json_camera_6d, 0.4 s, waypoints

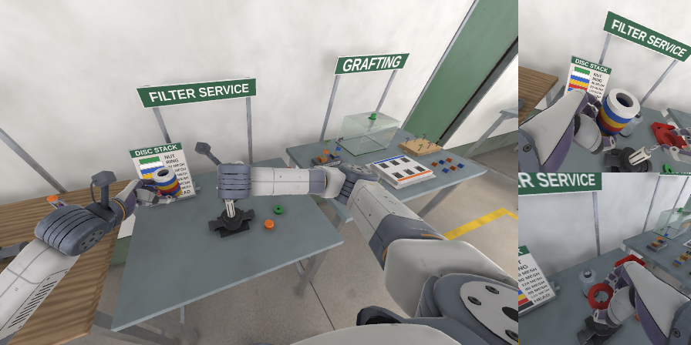R -107 29 572, -51 42 75, 51 -56 65, 33, tips 15 13 124, 15 77 125, 6 45 63, -10 43 56, -22 42 51. L -273 57 523, 63 10 77, 63 51 -58, 29, tips 14 -15 124, 16 -78 126, 5 -40 64, -10 -42 57, -22 -41 51. Base. Camera 649, 0 -76 -65
{"right": {"position": [-0.107, 0.029, 0.572], "rotation": [-0.697, -0.713, -0.073, 0.507, -0.563, 0.653], "gripper": 0.033, "thumb": [0.015, 0.013, 0.124], "index": [0.015, 0.077, 0.125], "middle": [0.006, 0.045, 0.063], "ring": [-0.010, 0.043, 0.056], "little": [-0.022, 0.042, 0.051]}, "left": {"position": [-0.273, 0.057, 0.523], "rotation": [0.446, -0.856, -0.262, 0.633, 0.508, -0.584], "gripper": 0.029, "thumb": [0.014, -0.015, 0.124], "index": [0.016, -0.078, 0.126], "middle": [0.005, -0.040, 0.064], "ring": [-0.010, -0.042, 0.057], "little": [-0.022, -0.041, 0.051]}, "base": [0.000, 0.000, 0.000]}

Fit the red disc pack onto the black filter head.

{"right": {"position": [-0.107, 0.101, 0.636], "rotation": [-0.696, -0.714, -0.076, 0.507, -0.564, 0.652], "gripper": 0.017, "thumb": [0.016, 0.031, 0.121], "index": [0.017, 0.060, 0.122], "middle": [0.006, 0.045, 0.063], "ring": [-0.010, 0.043, 0.056], "little": [-0.021, 0.042, 0.051]}, "left": {"position": [-0.273, 0.057, 0.522], "rotation": [0.446, -0.856, -0.262, 0.633, 0.509, -0.584], "gripper": 0.014, "thumb": [0.016, -0.038, 0.119], "index": [0.018, -0.053, 0.120], "middle": [0.005, -0.040, 0.064], "ring": [-0.010, -0.042, 0.056], "little": [-0.022, -0.042, 0.051]}, "base": [0.000, 0.000, 0.000]}
